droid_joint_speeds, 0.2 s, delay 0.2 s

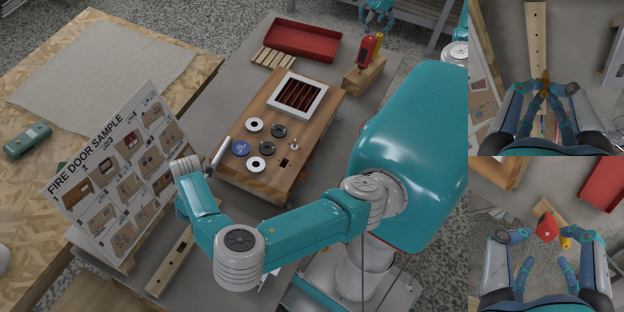R joints 81 100 -63 119 -68 94 -47, 349 -406 283, -1 1 -100, -5 -100 -1, 61, tips 0 -37 123, 38 0 123, 0 38 123, -37 0 123. L joints 80 91 -89 109 -81 73 -94, 406 439 143, -1 0 -100, -60 -80 1, 9, tips 0 11 123, 15 0 123, 0 -11 122, -9 0 122. Torso joints 441. Base. Camera -56 842 1229, 37 -47 -80, -79 -62 -1

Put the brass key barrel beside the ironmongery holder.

[0.00, 0.01, 0.00, 0.00, 0.00, 0.00, -0.01, 0.51, 0.000, 0.000, 0.000, 0.000, 0.000, 0.000, 0.000, 0.000, 0.000, 0.000, 0.000, 0.000, -0.19, -0.08, -0.04, -0.23, -0.03, -0.18, -0.19, 1.00, 0.000, 0.000, 0.000, 0.000, 0.000, 0.000, 0.000, 0.000, 0.000, -0.005, 0.000, 0.005, 0.000, 0.000, 0.000, 0.00]
